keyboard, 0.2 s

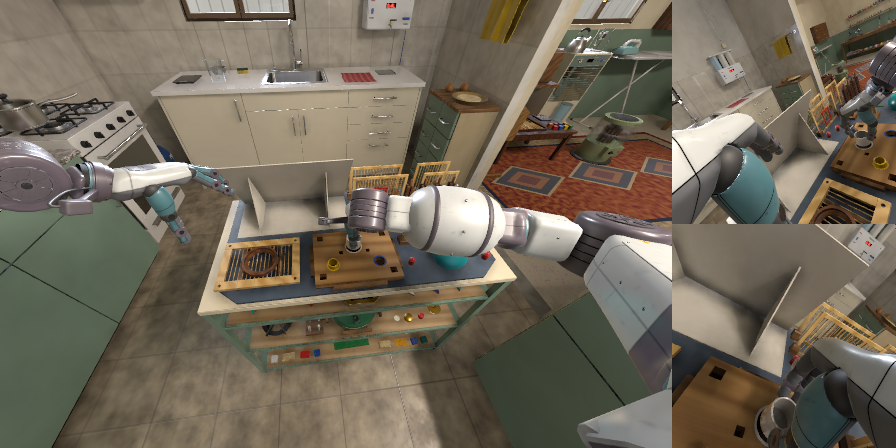R 55 544 474, 0 100 1, 6 -1 100, 39, tips 21 28 153, 30 88 155, 5 88 154. L -297 349 378, 26 95 14, -46 25 -85, 119, tips 21 14 152, 30 -130 154, 6 -130 154. Base. Head -14 46. Camera 629, 0 72 70, 100 0 0

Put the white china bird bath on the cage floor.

R> f8 l1 x15
